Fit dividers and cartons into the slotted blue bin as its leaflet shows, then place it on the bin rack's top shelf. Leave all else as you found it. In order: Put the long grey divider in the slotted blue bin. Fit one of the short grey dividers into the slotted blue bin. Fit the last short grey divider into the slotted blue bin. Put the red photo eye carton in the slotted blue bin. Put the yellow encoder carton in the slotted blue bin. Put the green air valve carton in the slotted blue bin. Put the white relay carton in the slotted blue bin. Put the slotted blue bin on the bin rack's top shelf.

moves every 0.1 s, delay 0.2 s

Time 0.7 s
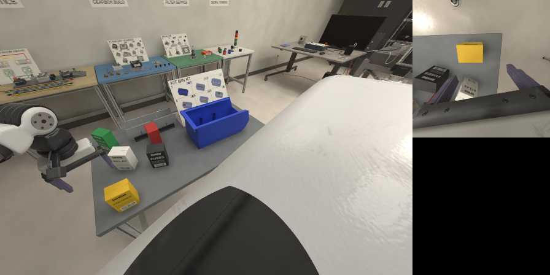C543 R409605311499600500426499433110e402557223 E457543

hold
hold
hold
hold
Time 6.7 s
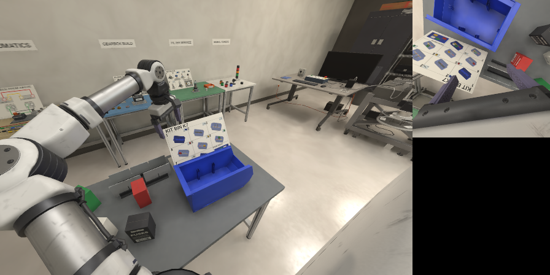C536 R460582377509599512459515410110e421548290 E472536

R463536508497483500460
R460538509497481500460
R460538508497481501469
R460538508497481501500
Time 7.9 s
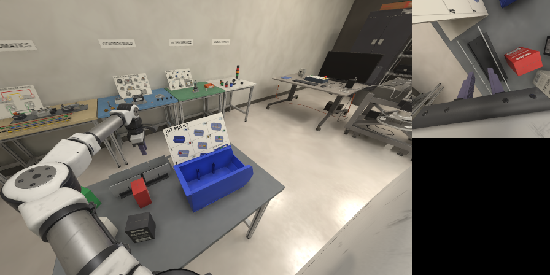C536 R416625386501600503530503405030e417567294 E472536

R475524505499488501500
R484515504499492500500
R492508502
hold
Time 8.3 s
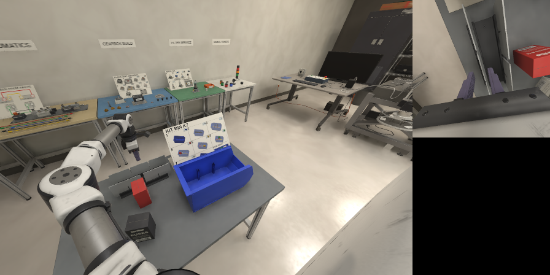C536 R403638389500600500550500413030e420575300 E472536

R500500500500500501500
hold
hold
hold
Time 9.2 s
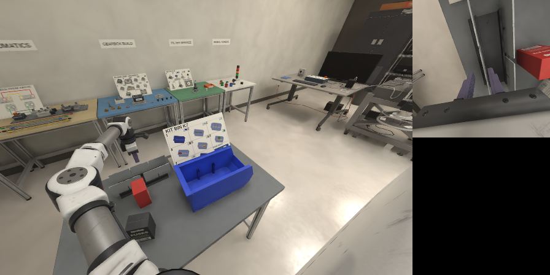C536 R401642389500600500553500415030e420577302 E472536

R500525498
R500520499
R500512500
hold
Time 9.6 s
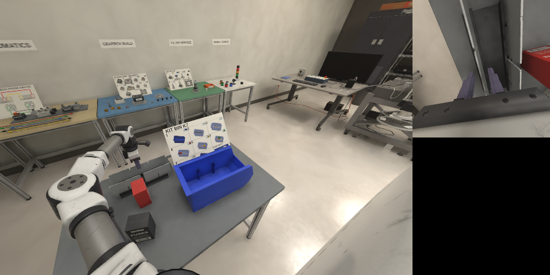C536 R401652387500600500553500415030e419582300 E472536

hold
R500499500500501500470
hold
hold
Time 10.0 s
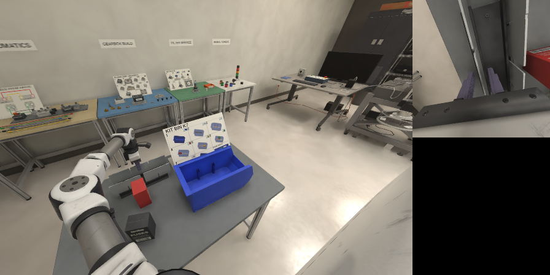C536 R401654387500600500553500415030e419584300 E472536

hold
hold
hold
R500499500
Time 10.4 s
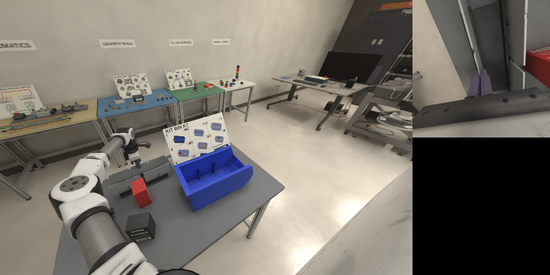C536 R401654387500600500552500415002e419583300 E472536

R500490500
R500478500
R500462500
R500450500
R502443500
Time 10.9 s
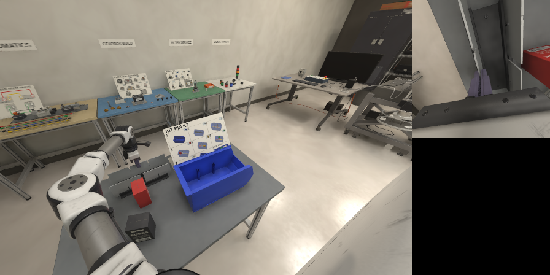C536 R401650387500600500552500415002e419581300 E472536

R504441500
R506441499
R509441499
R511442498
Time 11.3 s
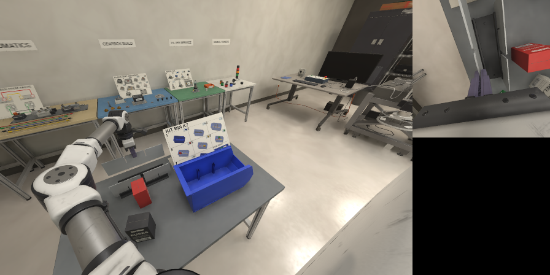C536 R402629387500600500552500415002e419571299 E472536

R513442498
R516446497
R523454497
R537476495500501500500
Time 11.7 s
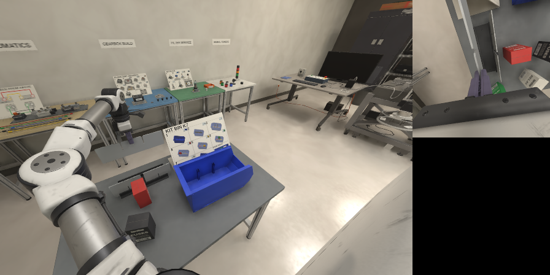C536 R406605386500600500552500415002e422559299 E472536

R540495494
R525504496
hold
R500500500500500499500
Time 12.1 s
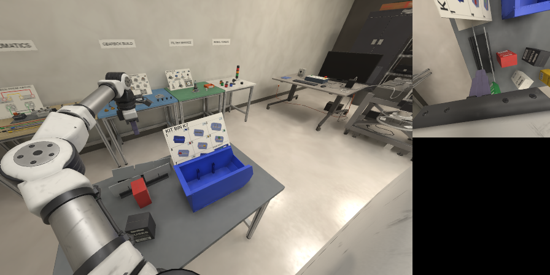C536 R419594384499600500551500414000e423552296 E472536

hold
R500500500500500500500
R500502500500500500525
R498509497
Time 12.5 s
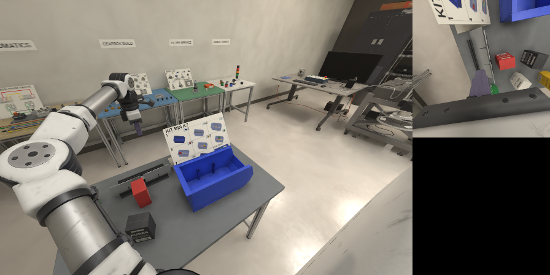C536 R421594384500600500551500414000e423552296 E472536

R494519493
R489532488
R486543484
R485550482500499500500
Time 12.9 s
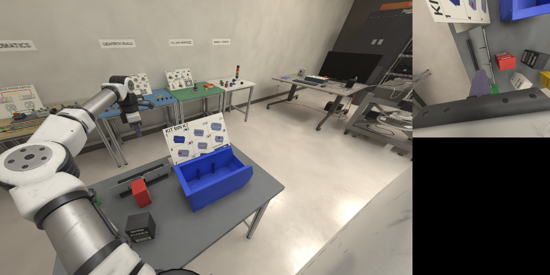C536 R420598383500600500551500414000e421553294 E472536

R485552481
R485551480
R484551480
R485549482
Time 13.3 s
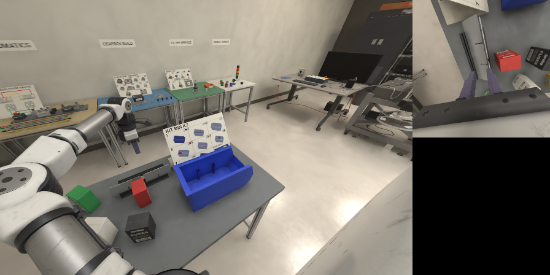C536 R414616376500600500552500414025e413561286 E472536

R487545484
R490534488
R493523491
R497511496
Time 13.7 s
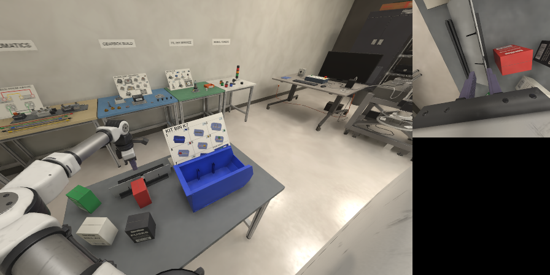C536 R408636369500600500552500414025e408570279 E472536

hold
hold
hold
hold
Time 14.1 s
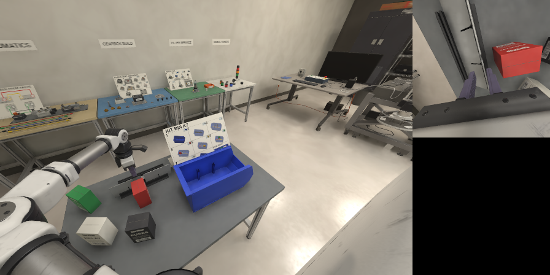C536 R406642366500600500552500415025e407573277 E472536

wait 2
R501505498503500501500
R501511496506500503500
R501518495506499504500
R501521497505500503500
R500521499
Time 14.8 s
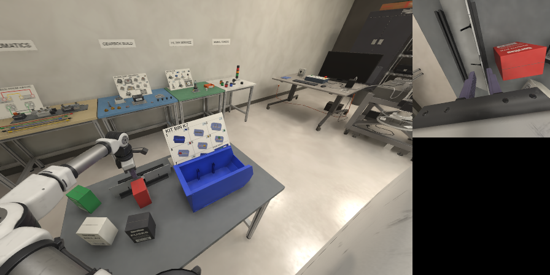C536 R406645365497600505552506415025e406573275 E472536

R499518500
R499510501
hold
hold
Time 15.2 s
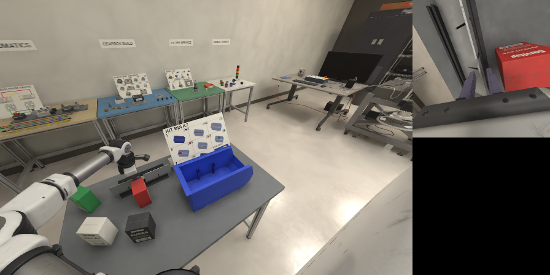C536 R406653365495600508552509415025e405577272 E472536

R500500500500500500475
hold
hold
hold
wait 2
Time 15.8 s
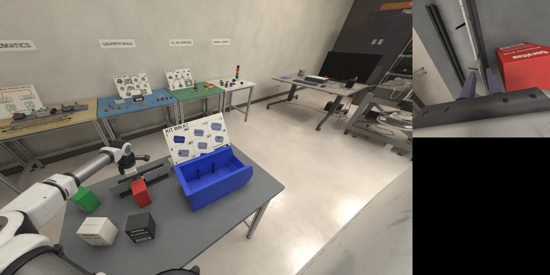C536 R406653365495600508552509415017e405577272 E472536

R499500499
R495500497
R491500494
R488500493
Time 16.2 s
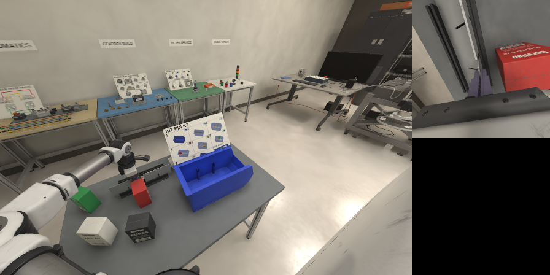C536 R406653365495600508552509415002e405577272 E472536

R489500494500500500523
R493500496
hold
hold
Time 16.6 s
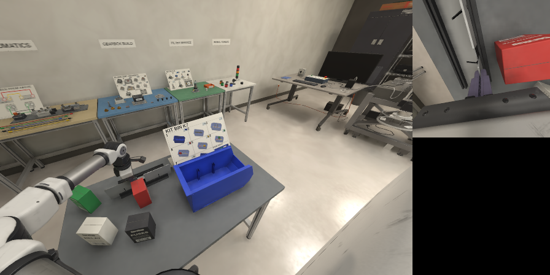C536 R402653362495600508552509415002e404577270 E472536

hold
hold
R501500501
R507500504498500499500
R514499508496500498500
